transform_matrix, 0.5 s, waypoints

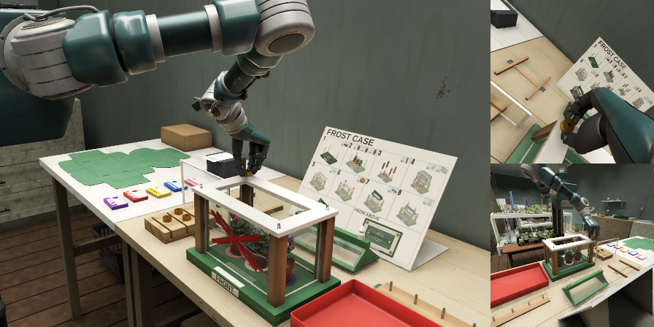R 536 -37 214, 1 -1 -100, 99 12 1, 18, tips 16 29 125, 24 63 126, 6 61 125, -10 43 55, -22 42 51. Base. Camera -129 -849 565, 60 74 -30, 78 -63 1
matrix: -0.116 0.993 0.007 0.536 0.993 0.116 -0.009 -0.037 -0.010 0.006 -1.000 0.214; gripper: 0.018; thumb: 0.016 0.029 0.125; index: 0.024 0.063 0.126; middle: 0.006 0.061 0.125; ring: -0.010 0.043 0.055; little: -0.022 0.042 0.051
base: 0.000 0.000 0.000

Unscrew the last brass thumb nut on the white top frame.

matrix: 0.562 0.827 0.006 0.537 0.827 -0.562 -0.005 -0.036 -0.001 0.008 -1.000 0.216; gripper: 0.026; thumb: 0.015 0.023 0.125; index: 0.024 0.068 0.126; middle: 0.006 0.067 0.125; ring: -0.010 0.042 0.056
